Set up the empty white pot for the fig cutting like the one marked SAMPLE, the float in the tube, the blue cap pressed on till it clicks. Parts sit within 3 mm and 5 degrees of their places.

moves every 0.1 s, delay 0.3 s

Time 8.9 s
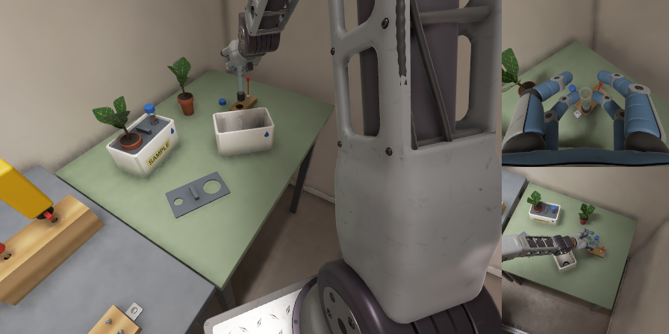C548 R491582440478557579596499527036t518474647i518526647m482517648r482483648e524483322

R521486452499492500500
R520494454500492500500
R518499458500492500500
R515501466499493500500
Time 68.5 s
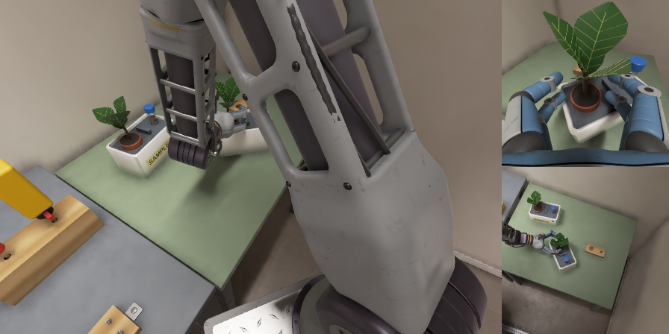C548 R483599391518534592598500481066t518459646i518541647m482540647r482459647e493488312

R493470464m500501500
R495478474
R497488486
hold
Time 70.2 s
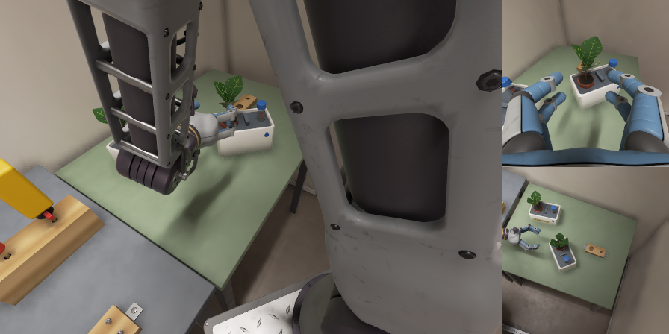C548 R478581366518534592598500481066t518459646i518541647m482541647r482459647e501474287

hold
hold
hold
hold
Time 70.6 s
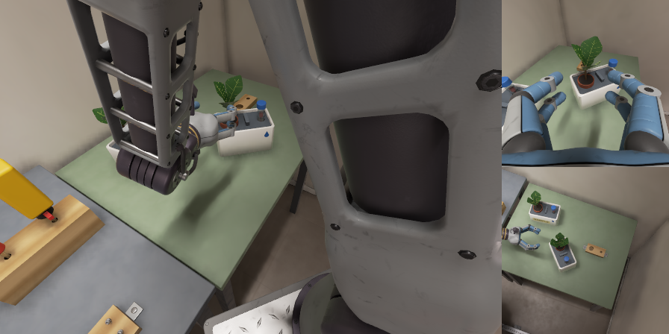C548 R478581366518534592598500481066t518459646i518541647m482541647r482459647e501474287

done
